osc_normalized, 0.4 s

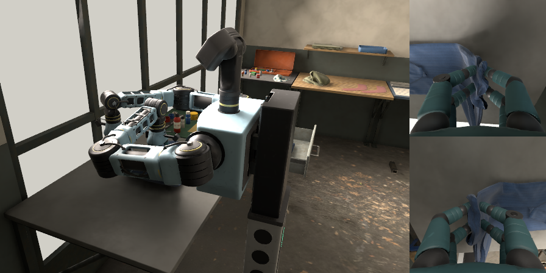R 546 -80 921, -1 -4 -100, -3 -100 4, 3, tips 19 -11 128, 19 8 127, -19 10 128, -19 -8 128. L 350 -79 920, 0 -4 -100, 0 100 -4, 1, tips 18 10 128, 19 -7 127, -19 -8 128, -19 10 129. Base. Camera -192 895 1512, 31 -86 -40, -94 -35 3

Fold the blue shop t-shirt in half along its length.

[-0.001, -0.006, -0.001, 0.006, -0.006, 0.000, 1.00, 0.000, 0.000, 0.000, 0.000, 0.000, 0.000, 0.000, 0.000, 0.000, 0.000, 0.000, 0.000, 0.000, -0.003, -0.003, 0.000, 0.000, 0.000, 1.00, 0.000, 0.000, 0.000, 0.000, 0.000, 0.000, 0.000, 0.000, 0.000, 0.000, 0.000, 0.000, -0.006, -0.408, 0.000]
